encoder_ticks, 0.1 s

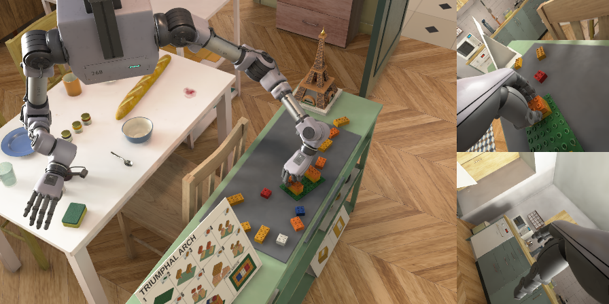R joints -17 17 137 152 53 -161, 454 -291 1103, 54 -45 -71, 79 -1 61, 96, tips 15 -12 123, 26 105 124, 5 106 125, -16 106 122, -40 102 103. L joints -9 53 66 98 -68 -101, 293 560 848, 2 1 -100, -43 90 0, 25, tips 15 -27 124, 22 -67 125, 5 -67 125, -12 -43 56, -28 -40 51. Torso joints 604. Base. Camera 1492 53 2356, -67 15 -72, 24 97 -3
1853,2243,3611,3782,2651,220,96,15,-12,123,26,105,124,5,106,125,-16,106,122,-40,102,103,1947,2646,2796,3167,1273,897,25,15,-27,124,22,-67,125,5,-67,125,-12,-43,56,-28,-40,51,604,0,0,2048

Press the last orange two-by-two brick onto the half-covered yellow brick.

1853,2245,3612,3782,2652,221,96,15,-12,123,26,105,124,5,106,125,-16,106,122,-40,102,103,1953,2638,2786,3158,1272,893,10,21,-69,104,20,-45,118,5,-44,114,-12,-43,56,-28,-41,51,604,0,0,2048
